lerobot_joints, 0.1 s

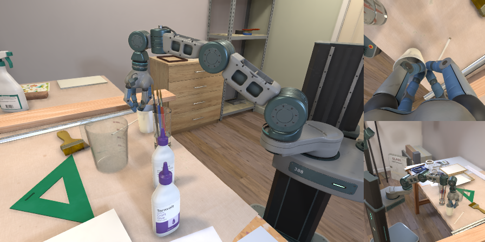R joints 35 46 52 39 -18 83 41, 312 -621 103, 5 -9 -100, -24 -97 7, 5, tips 0 -8 158, 16 0 157, 0 15 157, -12 0 158. Torso joints 563. Camera 853 8 441, -72 -54 -44, -61 79 2
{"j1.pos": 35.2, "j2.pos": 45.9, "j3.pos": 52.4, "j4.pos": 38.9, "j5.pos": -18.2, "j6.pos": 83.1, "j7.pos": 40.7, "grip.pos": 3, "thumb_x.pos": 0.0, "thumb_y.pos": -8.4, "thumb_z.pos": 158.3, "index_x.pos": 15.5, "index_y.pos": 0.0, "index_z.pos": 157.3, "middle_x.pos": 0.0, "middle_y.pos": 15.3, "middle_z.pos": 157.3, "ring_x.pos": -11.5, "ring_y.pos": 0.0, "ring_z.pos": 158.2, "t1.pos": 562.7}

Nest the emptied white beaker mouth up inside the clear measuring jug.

{"j1.pos": 35.1, "j2.pos": 46.0, "j3.pos": 52.4, "j4.pos": 38.8, "j5.pos": -18.2, "j6.pos": 83.0, "j7.pos": 40.7, "grip.pos": 0, "thumb_x.pos": 0.0, "thumb_y.pos": 0.5, "thumb_z.pos": 153.4, "index_x.pos": 4.8, "index_y.pos": 0.0, "index_z.pos": 152.0, "middle_x.pos": 0.0, "middle_y.pos": 4.6, "middle_z.pos": 152.2, "ring_x.pos": 0.5, "ring_y.pos": 0.0, "ring_z.pos": 151.3, "t1.pos": 562.7}
